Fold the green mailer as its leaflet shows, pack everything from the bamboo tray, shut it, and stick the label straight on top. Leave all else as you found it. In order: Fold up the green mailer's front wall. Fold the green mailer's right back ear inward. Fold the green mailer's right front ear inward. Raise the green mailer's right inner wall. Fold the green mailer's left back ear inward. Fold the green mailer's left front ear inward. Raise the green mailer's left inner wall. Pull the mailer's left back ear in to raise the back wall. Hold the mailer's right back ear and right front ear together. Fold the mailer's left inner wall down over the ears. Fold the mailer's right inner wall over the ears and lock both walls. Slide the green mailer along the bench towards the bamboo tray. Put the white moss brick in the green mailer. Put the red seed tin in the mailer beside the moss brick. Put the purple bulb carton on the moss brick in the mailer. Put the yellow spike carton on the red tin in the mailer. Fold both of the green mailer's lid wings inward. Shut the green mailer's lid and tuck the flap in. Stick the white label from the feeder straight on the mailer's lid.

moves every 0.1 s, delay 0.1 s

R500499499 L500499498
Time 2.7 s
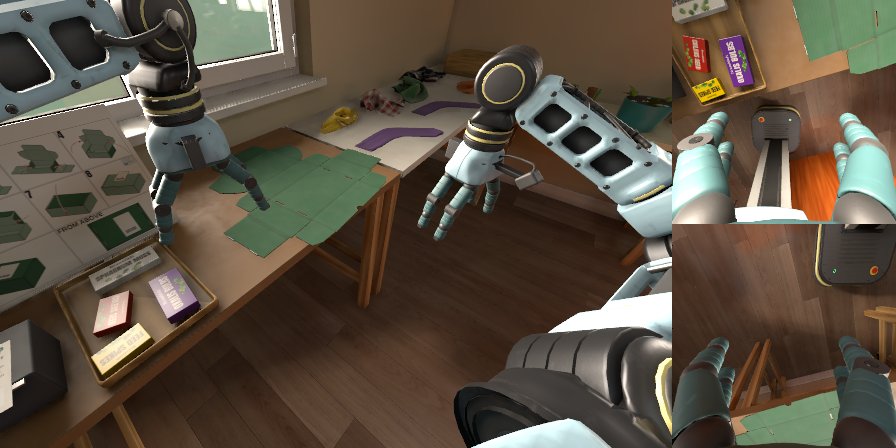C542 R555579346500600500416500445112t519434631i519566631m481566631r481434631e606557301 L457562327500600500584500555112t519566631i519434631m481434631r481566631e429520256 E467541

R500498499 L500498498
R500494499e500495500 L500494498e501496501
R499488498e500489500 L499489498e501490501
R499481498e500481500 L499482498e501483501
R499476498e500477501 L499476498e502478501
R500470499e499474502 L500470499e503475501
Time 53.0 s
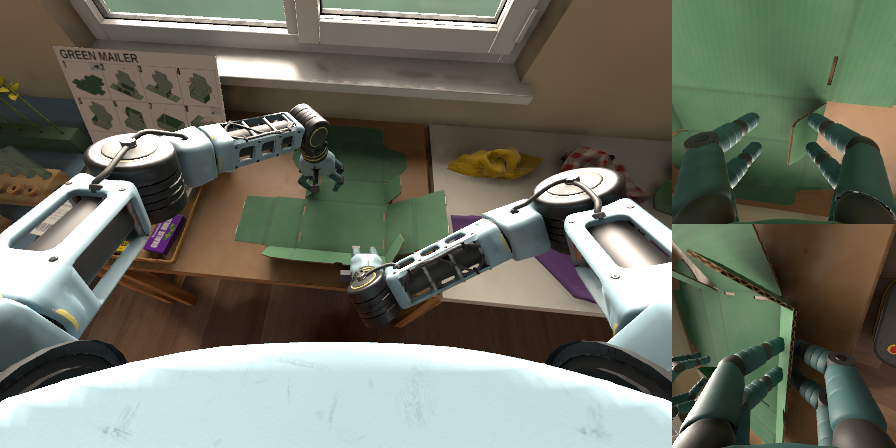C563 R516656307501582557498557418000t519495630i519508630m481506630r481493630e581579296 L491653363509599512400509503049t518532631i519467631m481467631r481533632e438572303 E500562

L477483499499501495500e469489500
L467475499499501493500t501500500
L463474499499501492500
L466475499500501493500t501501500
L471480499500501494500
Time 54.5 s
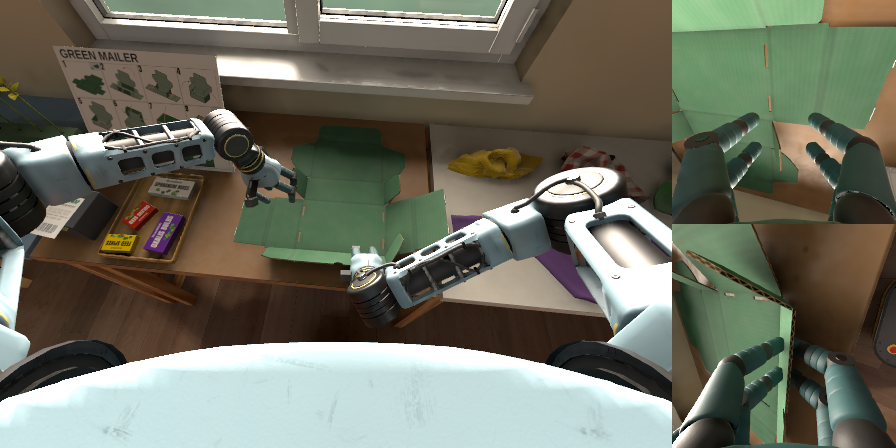C563 R516656307501582557499557418000t519495630i519508630m481506630r481493629e582579296 L461643339523597511403522511050t519533631i519467631m481467631r481533632e394563286 E500562

L466509433499504499500
L467510433499504499500
L470511436499503499500
L473512440498502499500
L479513447
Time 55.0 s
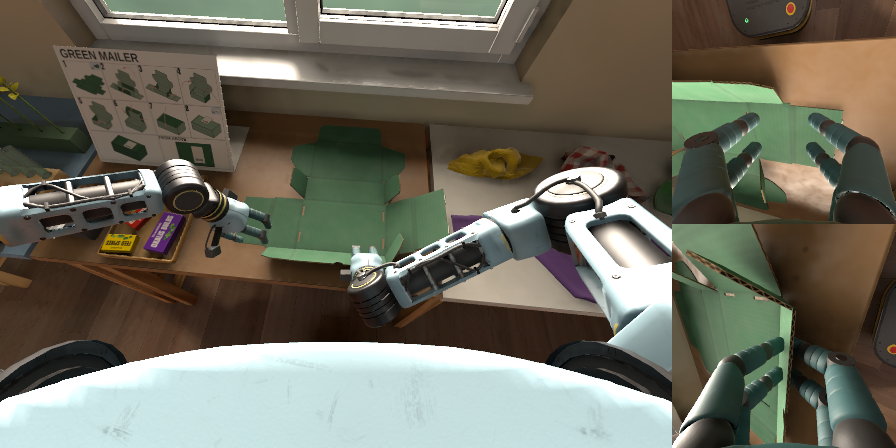C563 R516656307501582557499557418000t519495630i519508630m481506630r481493629e582579296 L449646316525596510404523515050t519533631i519467631m481467631r481533632e380561266 E500562

L484513453498500499500
L490514461498498499500
L495515468498497499500
L503518476498495500500
L511520484498494500500
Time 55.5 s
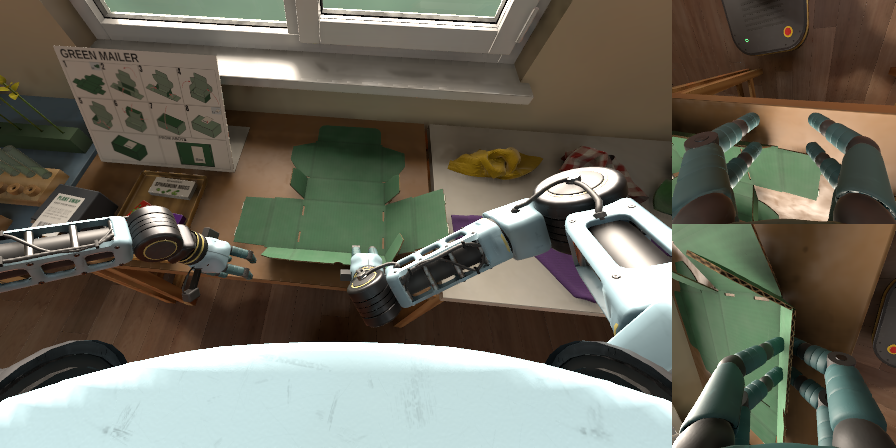C562 R516656307501582557499557418000t519495630i519508630m481506630r481493629e582579297 L444652299526596508404525513050t519533631i519467631m481467631r481533632e377560256 E500562

Rm500479487r500518490 L518520494498493501500e509512521
L521518502498492501500
L517512505
L510506503499497500500
hold
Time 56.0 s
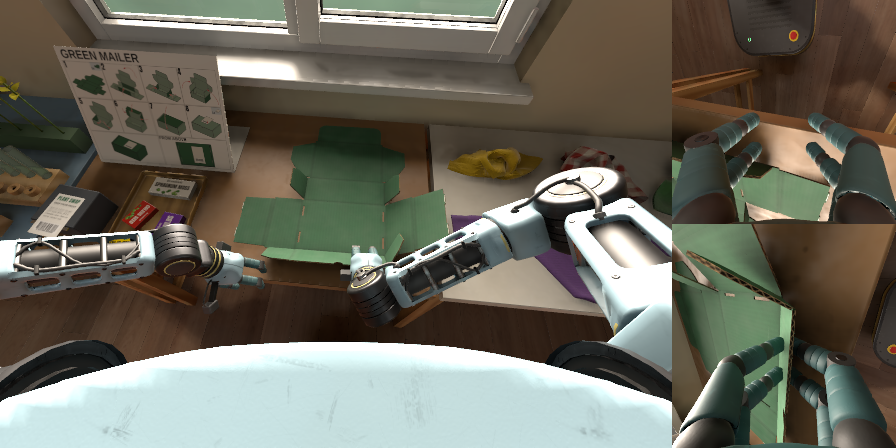C563 R516656307501582557499557418000t519495630i519508630m481506630r481493629e582579296 L450660298525597508403524503050t519533631i519467631m481467631r481533632e380565263 E500562

Rt500510496 L502500499
hold
hold
L500499512500503496500
L499498523499505493500
L499497532500505491500
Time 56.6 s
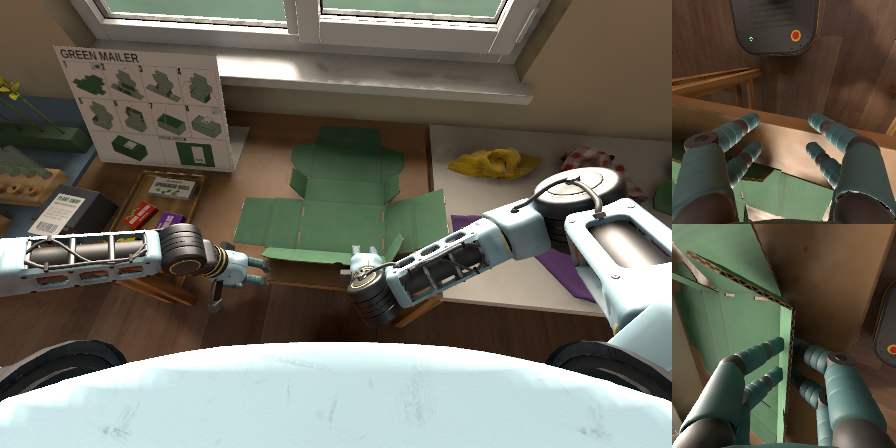C562 R516656307501582557499557418000t519495630i519508630m481507630r481493629e582579297 L450660300527596507404527504050t519533631i519467631m481467631r481533632e380565265 E500562

L500496531500504493500
L503493528500502495500
L506489525
L511485522
L515483521
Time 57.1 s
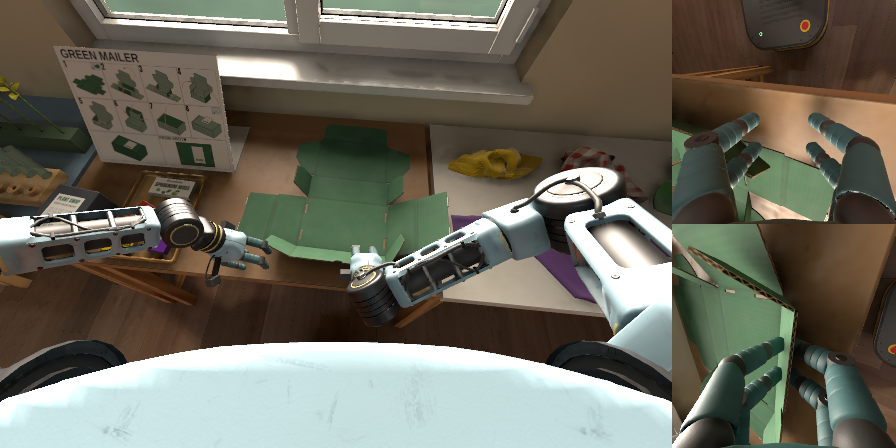C563 R516656307501582557498557418000t519495630i519508630m481505630r481492630e582579296 L451658311535594505406534508050t519533631i519467631m481467631r481533632e382564268 E500562

L522482521
Rr500520488 L527484521
L530487523
L531490523
L531494521
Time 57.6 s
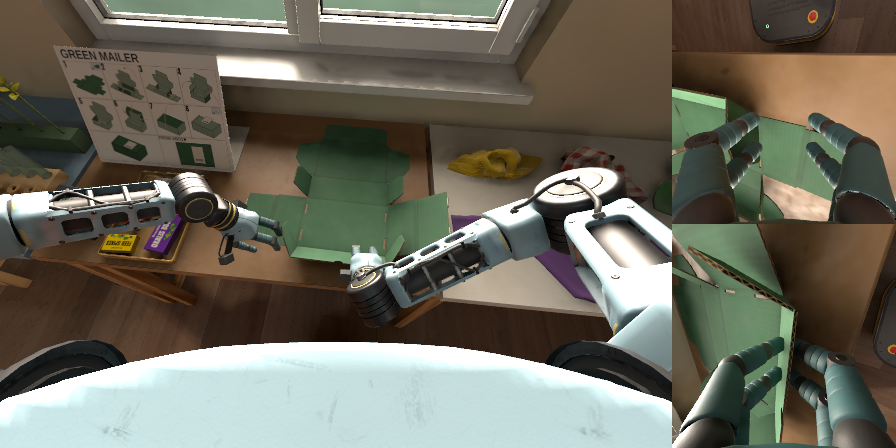C563 R516656307501582557498557418000t519495630i519508630m481506630r481492630e582579296 L460652321535594505406534508050t519533631i519467631m481467631r481533632e388566277 E500562

L531497518e522504525
L529500512e520505521
L526503505e518504518
L523505498
L517504495i500497501
